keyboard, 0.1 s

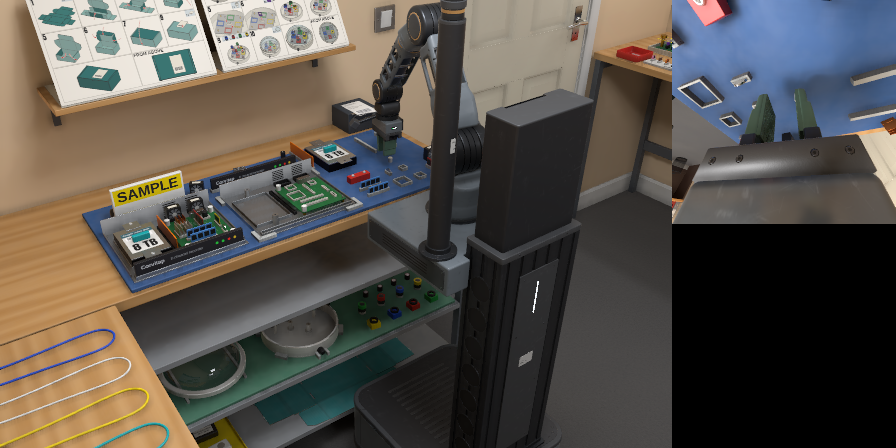R 132 880 1876, 0 100 0, -39 0 92, 28. Base. Camera 1810, -1 52 85, 100 2 0

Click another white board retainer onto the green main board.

> d6 r1 w6 e1
